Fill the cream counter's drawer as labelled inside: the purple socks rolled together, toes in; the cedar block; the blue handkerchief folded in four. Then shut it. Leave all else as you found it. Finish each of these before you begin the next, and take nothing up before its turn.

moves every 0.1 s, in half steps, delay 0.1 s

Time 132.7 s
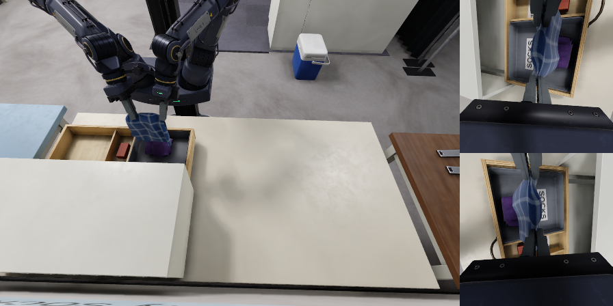C559 R414649373520589460497460409003e350580449 L439649372478589461503541591003e499579458

B499437500
B499441500
B499446500
B499451500
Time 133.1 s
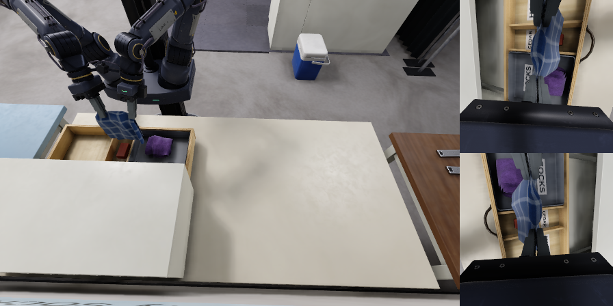C559 R387649374520589460497460409003e323580450 L412649374478589461502541591003e472579459

B499455500
B499462501
B499466501
B500474500
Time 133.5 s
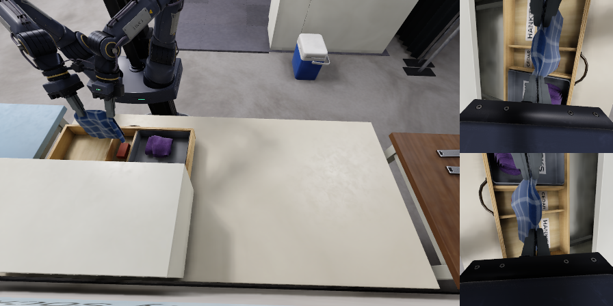C559 R369649375520589460497460409003e303580451 L394649375478589461502541591003e452579460

B500480500
B500487500
B500493500
hold
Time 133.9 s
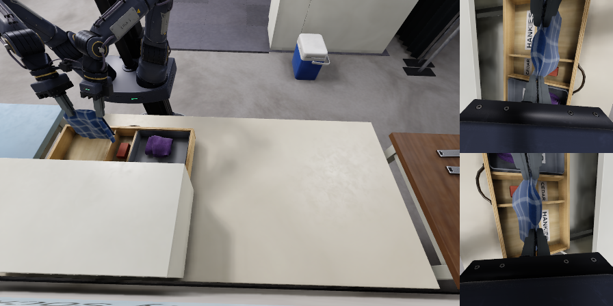C559 R361649375520589460497460409003e294580451 L386649375478589461502541591003e443579461

hold
hold
hold
hold
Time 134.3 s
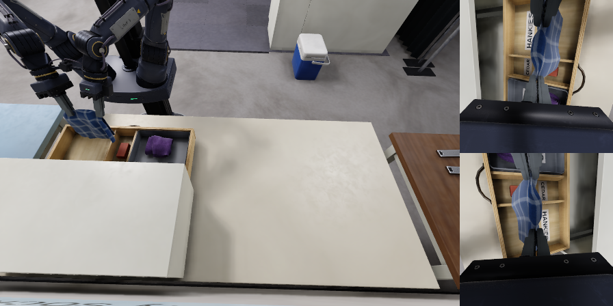C559 R361649375520589460497460409003e293580451 L386649375478589461502541591003e442579461

hold
R485504478498500500500 L485504478498500500500
R469508453496500500500 L469508453496500500500
R456514431496500500500 L456514431496500500500
R450514425494500500500 L452514425496500500500
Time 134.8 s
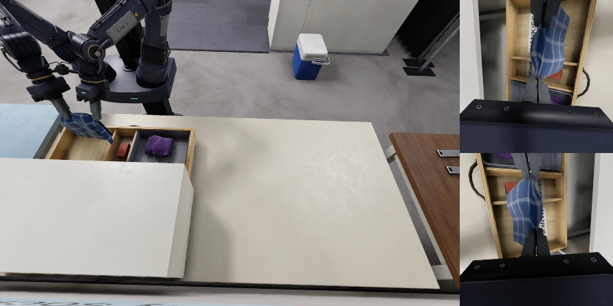C559 R358650370520589459498459409003e292581449 L383650370478589460502542591003e441580454

R450514423494500500500 L450514423494500500500
R450514423492500500500 L450514423492500500500
R454520427492502500500 L454520427492500500500
R462528433492502500500 L460528433492500500500
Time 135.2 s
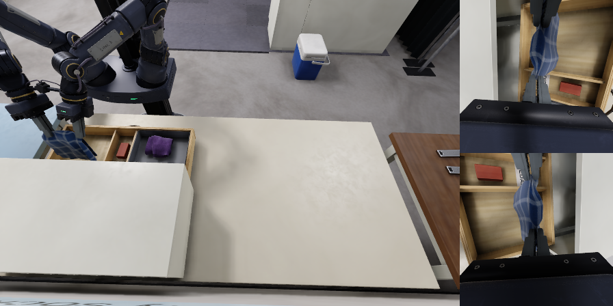C559 R347654353520587456498455411003e290586441 L372654352478588457503545589003e434587437

R475542449492500500500 L475542449492500500500
R487554464492500500500 L487554464492500500500
R495560476492500500500 L495560474492500500500
R500560484492500500500 L500560484492500502500
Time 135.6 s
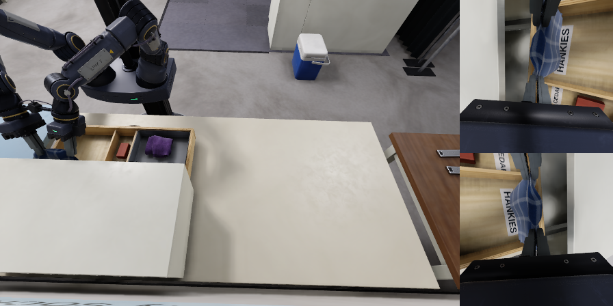C559 R341663341519585451497451413003e290591434 L366663340478585453503549587003e428593427

R500556506 L502556506
R501548530 L503548530
R501536550502500500500 L501536548500500500500
R502532560504500500500 L501530558502500500500
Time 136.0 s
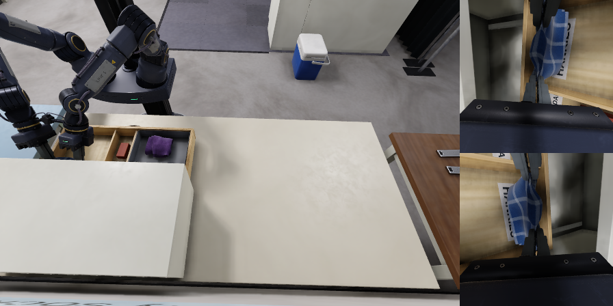C559 R341675341519583448497448415003e291593432 L366676341477584450502552586003e426595425

R501530558506500500500 L503530558506500500500
R503534556508500500500 L503534556508500500500
R503536552508500500500 L503538552510500498500
R501538550510500500500 L501540550510500498500
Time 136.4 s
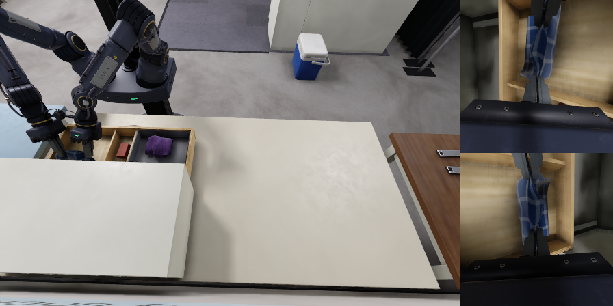C559 R341683354519585452497451413003e292590435 L366683353477585453502549587003e426592428

R499538550512500500500 L501538550510500500500
R501538550510500500500 L501536550512500500500
R501532548508500500500 L501530548510500500500
R501524544506500500500 L501526544506500500500e502500500
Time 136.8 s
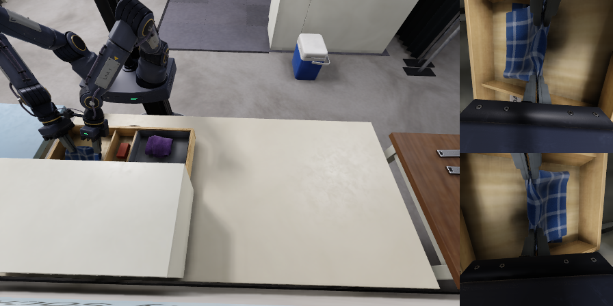C559 R342692364520589458497458409003e292589436 L367691363478589460503542591003e425591429

R501520544506500500500 L501522544504500500500e500498502
R503516538 L503518538504500500500e496496504
R501510522502500502500 L501508524
L500502510
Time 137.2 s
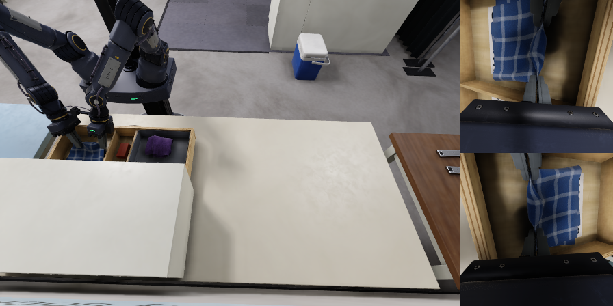C559 R342696373520590462497462408003e294588437 L367697372478590463502538592003e425590430

R500500502502500500500
hold
hold
R500500502500500500521 L500500502500500500521
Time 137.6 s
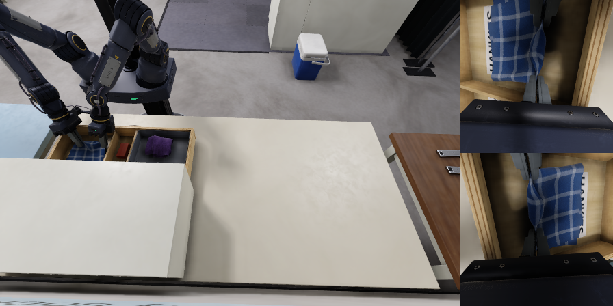C559 R342697374520591463497463407003e294588437 L367697373478591464503538593003e424590430

hold
hold
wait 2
L500498500
R500494502 L500494502502500500500
